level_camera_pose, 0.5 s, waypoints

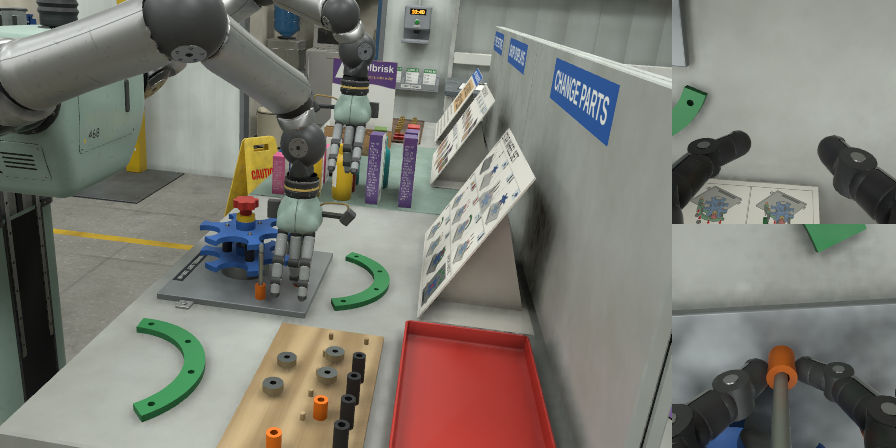R -41 457 1005, 0 100 -2, -14 -2 -99, 12, tips 0 -17 144, 23 78 145, 0 13 146, -23 79 145. L 48 321 1297, 0 100 -1, 16 1 99, 41, tips 0 30 145, 23 -102 129, 0 -28 146, -23 -100 131. Base. Camera 495, 2 34 94, 100 -6 0
R490614501500600498486498401012t500500500i500500500m500500500r500500500 L512580574500600499516501599041t500500500i500500500m500500500r500500500 B500500500

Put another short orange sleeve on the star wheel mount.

R490615501500600498486498401016t500498500m500501500 L512580574499600500516500599041t500499500i500501500r500497497
